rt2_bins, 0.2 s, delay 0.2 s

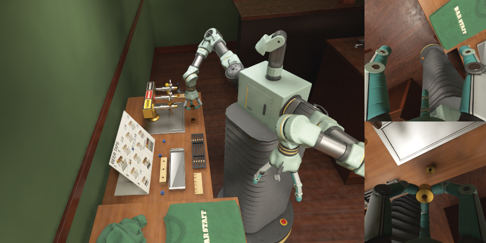R 154 -510 139, 0 0 -100, -99 -11 0, 27, tips 0 -23 132, 19 10 132, -18 10 132. L 334 358 451, 0 0 -100, 84 -54 0, 142, tips 0 82 147, 71 -41 147, -71 -41 147. Base. Camera 849 687 1204, -35 -68 -65, -86 51 -8

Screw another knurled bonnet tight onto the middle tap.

0 133 107 155 128 128 158 232 128 128 128 128 128 128 128 128 128 128 128 128 128 128 128 0 128 128 128 128 128 128 128 128 128 128 128 128
